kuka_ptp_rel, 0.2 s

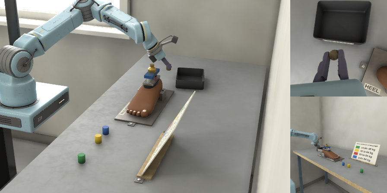R joints -71 66 -81 101 85 69 92, 626 293 80, 55 31 -78, 49 -87 0, 20. Torso joints 430. Camera 1025 -1303 667, -27 87 -41, 95 31 2

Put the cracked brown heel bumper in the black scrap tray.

PTP_REL {A1 5.03, A2 2.75, A3 0.06, A4 -10.02, A5 -0.76, A6 -0.47, A7 7.24}
GRIP(12.7)
